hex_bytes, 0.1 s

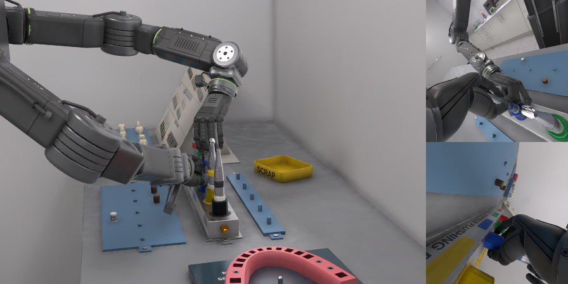R -24 462 1457, 78 41 47, -52 0 85, 20, tips 12 24 104, 20 58 105, 1 55 104, -8 34 51, -17 33 47. L -25 383 1456, 0 100 -1, 48 1 88, 8, tips 19 -27 104, 19 -53 107, 3 -43 104, -11 -41 102, -24 -44 92. Base. Camera 514, -1 25 97, 100 3 0

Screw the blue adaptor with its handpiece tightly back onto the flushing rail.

800800800800800800F0F800800800800800800800800800800800800800800800800800800800800800DC47FF81C8028057E98038007F18008007F08008007F0800800800800
